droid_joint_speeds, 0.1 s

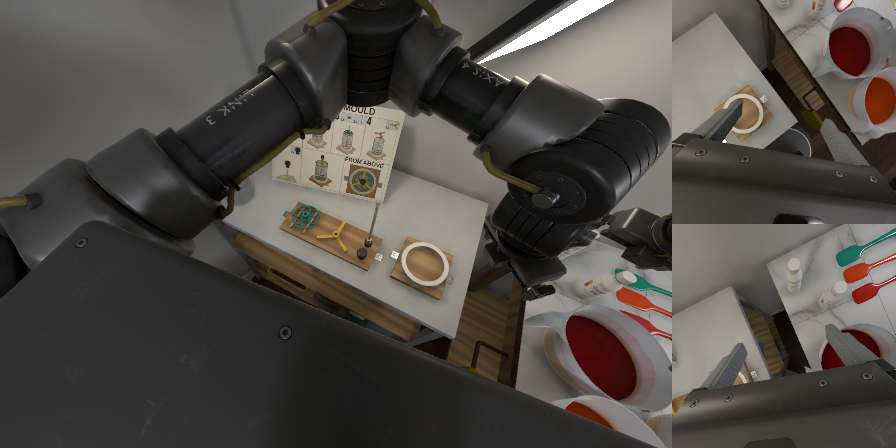R joints 100 60 -98 124 -84 -20 -9, 507 -404 271, 40 -13 -91, -31 -95 0, 110. L joints 102 -20 -93 99 -70 -12 -27, 383 -208 291, 23 -35 -91, -83 -56 0, 110. Torso joints 887. Base. Head 21 59. Camera 113 24 707, 48 19 -86, 36 -93 0

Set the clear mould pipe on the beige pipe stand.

[0.00, -0.03, 0.00, 0.00, -0.02, 0.00, 0.03, 0.00, 0.12, 0.28, -0.08, 0.39, 0.01, -0.01, 0.39, 0.00, 0.001, 0.000, 0.000, 0.00, 0.00, 0.00]
